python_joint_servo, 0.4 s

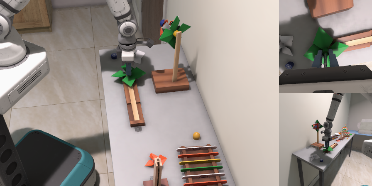R joints 53 42 119 0 19 7, 332 -366 60, 1 -1 -100, -87 -48 0, 18. Torso joints 540. Base. Camera -632 -935 1037, 63 34 -70, 48 -88 0
arm.servo_j([0.932, 0.738, 2.072, 0.004, 0.323, 0.129])
arm.gripper.move(0.018)
torso.move(0.540)
base.move(0.000, 0.000, 0.000)

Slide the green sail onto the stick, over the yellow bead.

arm.servo_j([0.932, 0.741, 2.071, 0.003, 0.319, 0.130])
arm.gripper.move(0.033)
